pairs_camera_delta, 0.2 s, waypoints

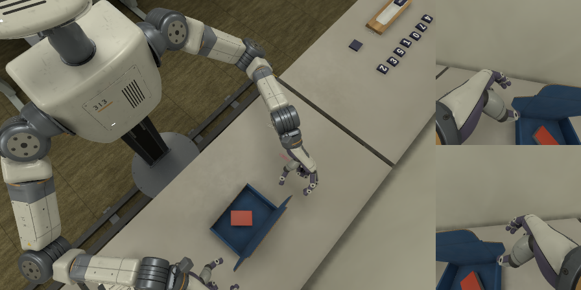R 24 376 721, 63 -9 77, 49 82 -30, 64, tips 15 7 124, 24 86 125, 6 86 125, -10 40 66, -21 39 59. L 246 132 804, -24 86 45, -93 -33 13, 65, tips 15 -7 125, 24 -86 126, 7 -87 126, -10 -41 66, -21 -39 59. Base. Camera 1013, -2 -33 -94

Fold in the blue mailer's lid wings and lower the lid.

R: position x=+20 y=-3 z=+22 grip=-14 thumb thumb_x=+0 thumb_y=+7 thumb_z=+0 index index_x=+0 index_y=-9 index_z=+0 middle middle_x=+0 middle_y=-7 middle_z=+0 ring ring_x=+0 ring_y=+0 ring_z=-1 little little_x=+0 little_y=+0 little_z=+0 | L: position x=-10 y=+26 z=+12 rotation rx=+0.0 ry=+0.1 rz=+0.0 grip=-11 thumb thumb_x=+0 thumb_y=-4 thumb_z=+0 index index_x=+0 index_y=+7 index_z=+0 middle middle_x=+0 middle_y=+8 middle_z=+0 ring ring_x=+0 ring_y=+0 ring_z=-1 little little_x=+1 little_y=-1 little_z=-1 | base forward=+0 left=+1 turn_left=+0.0
